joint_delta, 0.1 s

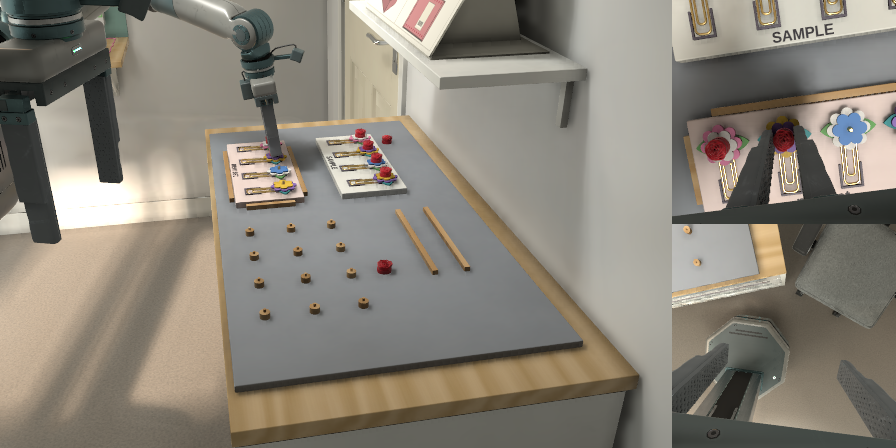R joints 119 46 -83 129 -56 98 -93, 396 -194 312, 0 0 -100, 0 -100 0, 128. L joints 46 101 -59 117 86 -69 39, 398 610 56, 13 5 -99, 34 -94 0, 24. Torso joints 691. Base. Camera 753 -792 616, -14 88 -46, 99 15 -1

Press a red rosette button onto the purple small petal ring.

L500499500499501500499511 B500500500
